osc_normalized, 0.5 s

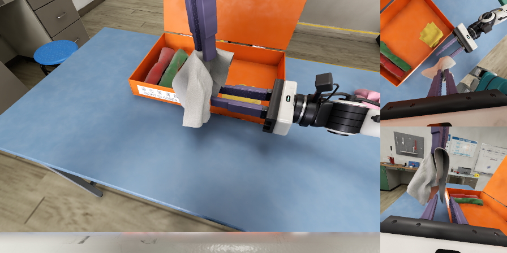R 462 -73 142, 39 91 -16, 92 -40 0, 37. L 444 -28 274, -5 -17 -98, -79 -59 15, 11. Base. Head 0 55. Camera 142 0 461, 57 0 -82, 0 -100 0

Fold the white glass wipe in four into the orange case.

[0.021, 0.044, -0.010, 0.000, 0.000, 0.000, 0.99, 0.000, 0.000, 0.000, 0.000, 0.000, 0.000, 0.91, 0.000, 0.000, 0.000, 0.000, 0.000]
